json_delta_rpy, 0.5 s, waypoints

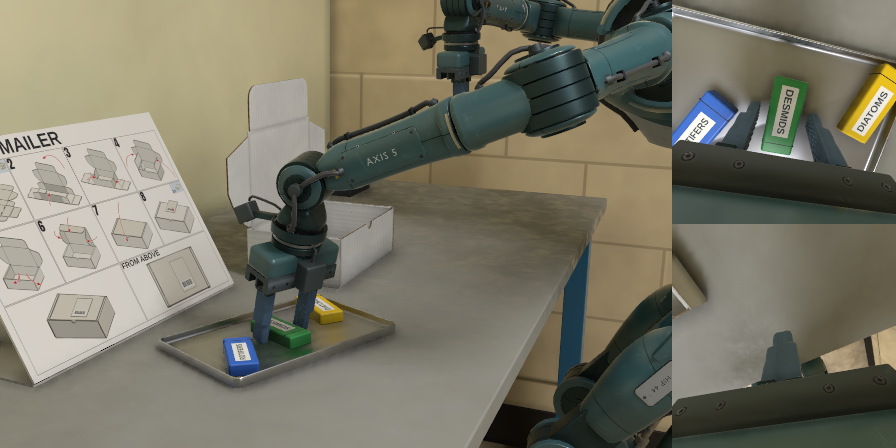R 416 -121 233, -1 -8 -100, -19 -98 8, 0. L 476 516 20, 24 -11 -97, -42 -91 0, 56. Base. Camera -1 1455 416, 38 -89 -24, -92 -39 0

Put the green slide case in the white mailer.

{"right": {"position": {"x": -0.1, "y": -0.2, "z": 0.0}}, "left": {"position": {"x": 0.0, "y": -0.1, "z": -0.2}, "rotation": {"roll": 0.1, "pitch": -0.1, "yaw": 0.0}, "grip": 0.29}, "base": {"forward": -0.2, "left": -0.1, "turn_left": 0.0}}
